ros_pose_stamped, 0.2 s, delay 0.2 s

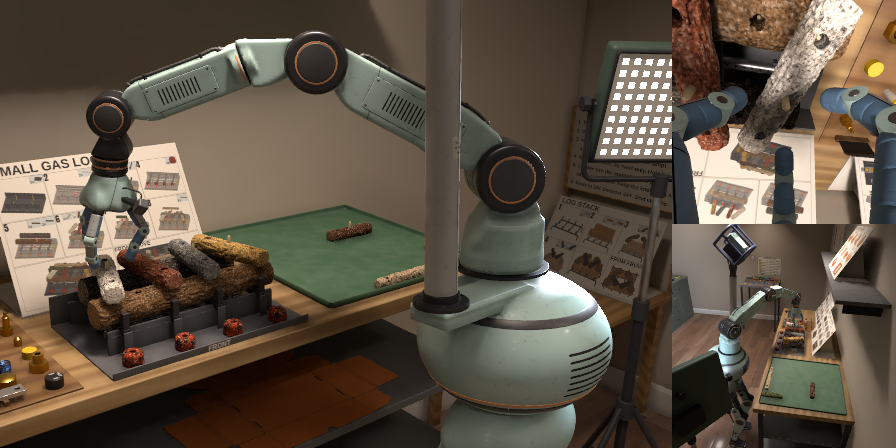R 420 542 155, 9 6 -99, 33 94 9, 65, tips 0 -41 146, 34 21 146, -35 20 147. Base. Camera -848 1095 636, 73 -62 -30, -64 -77 3
pose: {position: {x: 0.4197, y: 0.5416, z: 0.1555}, orientation: {x: 0.170, y: 0.984, z: 0.038, w: 0.039}}
gripper: {position: 0.0650}
thumb: {thumb_x: 0.0000, thumb_y: -0.0409, thumb_z: 0.1463}
index: {index_x: 0.0344, index_y: 0.0207, index_z: 0.1460}
middle: {middle_x: -0.0350, middle_y: 0.0204, middle_z: 0.1466}
base: {forward: 0.0000, left: 0.0000, turn_left: 0.000}

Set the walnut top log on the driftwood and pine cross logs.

pose: {position: {x: 0.4449, y: 0.4393, z: 0.1867}, orientation: {x: 0.256, y: 0.966, z: 0.034, w: 0.031}}
gripper: {position: 0.0651}
thumb: {thumb_x: 0.0000, thumb_y: -0.0408, thumb_z: 0.1459}
index: {index_x: 0.0343, index_y: 0.0215, index_z: 0.1460}
middle: {middle_x: -0.0351, middle_y: 0.0200, middle_z: 0.1459}
